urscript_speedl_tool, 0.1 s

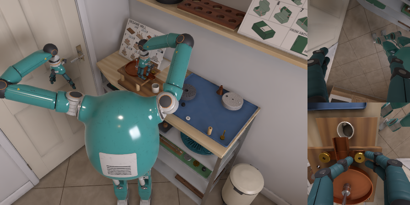R -60 1041 1233, 0 100 -1, -64 0 -77, 25, tips 0 -21 145, 12 21 146, -12 21 146. L -539 959 1061, 1 100 0, 93 -1 -37, 126, tips 0 75 145, 12 -74 147, -12 -74 147. Base. Camera 1198, 0 73 69, 100 0 0

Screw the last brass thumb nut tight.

speedl(in_tool([-0.010, -0.002, 0.001, 0.01, 0.01, -2.07]), a=5) # right
rq_move(200) # right
set_thumb([0.000, 0.000, 0.000]) # right
set_index([0.000, 0.000, 0.000]) # right
set_middle([0.000, 0.000, 0.000]) # right
speedl(in_tool([0.000, 0.000, 0.000, 0.00, 0.00, 0.00]), a=5) # left
rq_move(0) # left
set_thumb([0.000, 0.000, 0.000]) # left
set_index([0.000, 0.000, 0.000]) # left
set_middle([0.000, 0.000, 0.000]) # left
set_base([0.000, 0.000, 0.00])
